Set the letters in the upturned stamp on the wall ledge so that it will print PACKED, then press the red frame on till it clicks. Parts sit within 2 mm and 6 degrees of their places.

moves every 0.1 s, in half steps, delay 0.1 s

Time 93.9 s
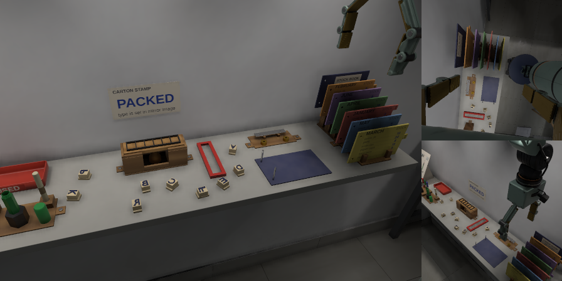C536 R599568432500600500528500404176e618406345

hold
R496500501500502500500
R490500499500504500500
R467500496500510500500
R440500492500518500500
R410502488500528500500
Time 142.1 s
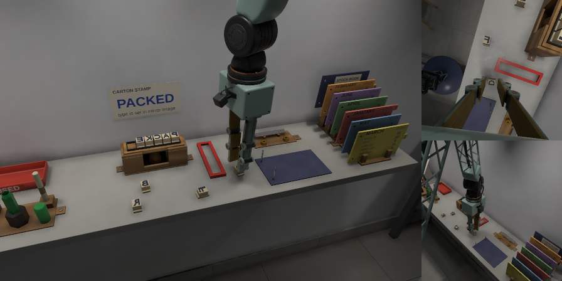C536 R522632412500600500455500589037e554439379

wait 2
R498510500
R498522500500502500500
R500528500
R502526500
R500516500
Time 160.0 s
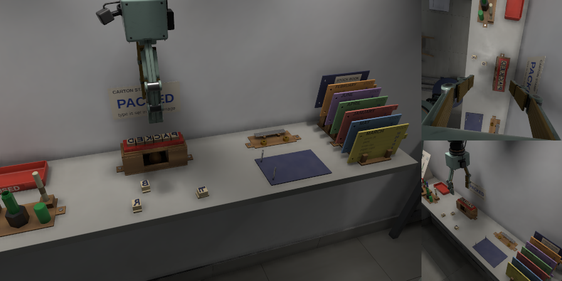C536 R467588410500600501472499596110e546433358

R500500500
hold
hold
hold
hold
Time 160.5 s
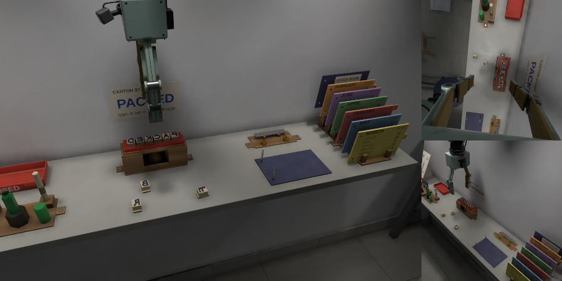C536 R467588410500600500472500596110e545433358

hold
hold
hold
hold
hold
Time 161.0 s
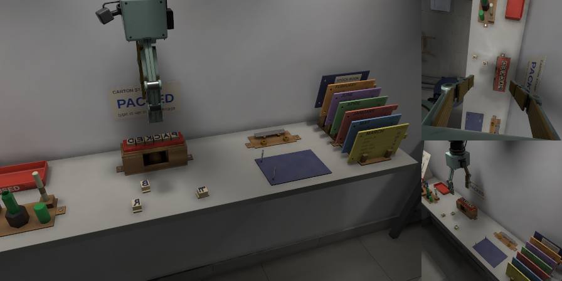C536 R467588410500600500472500596110e545433358

done
